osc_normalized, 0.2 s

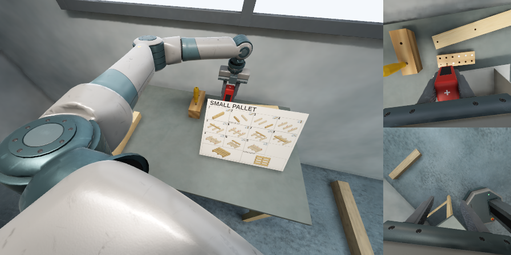R 423 -543 278, 0 0 -100, -91 40 0, 76. L 687 247 190, -1 0 -100, 40 -92 -1, 42. Base. Head 37 54. Camera 112 42 727, 47 36 -81, 61 -80 0

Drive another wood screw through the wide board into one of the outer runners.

[0.000, 0.000, 0.000, 0.000, 0.000, 0.000, -0.19, 0.003, 0.000, 0.048, 0.000, 0.000, 0.000, 0.50, 0.000, 0.000, 0.000, 0.000, 0.000]
